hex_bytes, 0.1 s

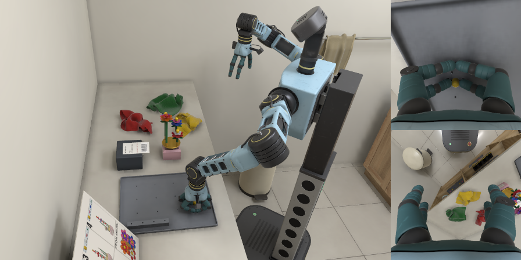R 243 666 1387, 0 100 0, -53 0 -85, 112, tips 19 -66 131, 19 66 131, -19 66 131, -19 -66 131. L 55 1019 860, 0 100 0, -100 0 -7, 0, tips 19 6 109, 19 -8 109, -19 -15 109, -19 14 109. Base. Camera 1855, 3 59 81, 100 -6 0

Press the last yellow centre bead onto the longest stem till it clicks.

8008008008008008000008008008008008008008008008008008008007FE8047B97F8806800FFF800800800800800800800800800800800800800800800
